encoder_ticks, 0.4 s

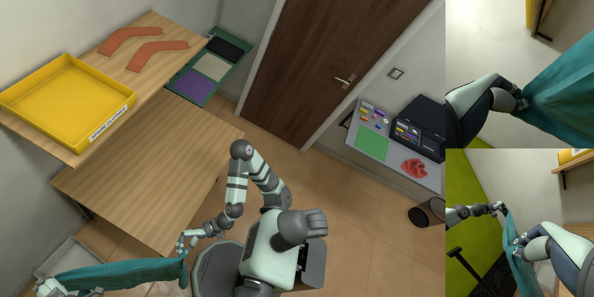R joints 129 13 79 136 45 51 61, 373 145 419, 9 94 -33, 100 -7 5, 0, tips 12 34 105, 19 41 105, 4 42 106, -10 39 102. L joints 116 53 62 65 14 -8 -85, 732 375 427, 64 -3 -77, -73 31 -61, 0, tips 12 -31 105, 18 -42 106, 3 -41 106, -11 -38 103. Torso joints 800. Base. Camera 366 316 1429, 1 -55 -83, -93 -32 20
3517,2190,2947,3596,2555,2624,2742,0,12,34,105,19,41,105,4,42,106,-10,39,102,3372,2646,2758,2787,2205,1961,1078,0,12,-31,105,18,-42,106,3,-41,106,-11,-38,103,800,0,0,2048

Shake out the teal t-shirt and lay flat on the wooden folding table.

3517,2188,2943,3598,2552,2628,2744,0,18,69,84,15,20,93,4,31,99,-10,38,102,3373,2647,2754,2789,2201,1963,1079,0,18,-69,84,15,-19,93,5,-29,99,-11,-39,102,754,0,0,2048
